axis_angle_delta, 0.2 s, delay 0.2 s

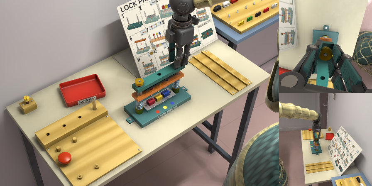R 694 -265 176, -1 1 -100, -98 18 1, 25. Base. Camera -97 509 1117, 56 -43 -71, -61 -79 0

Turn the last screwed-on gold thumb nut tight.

position: 0.1 0.0 0.2; rotation: 0.09 0.03 -1.00 0.5; gripper: 3.7
base: 0.0 0.0 0.0
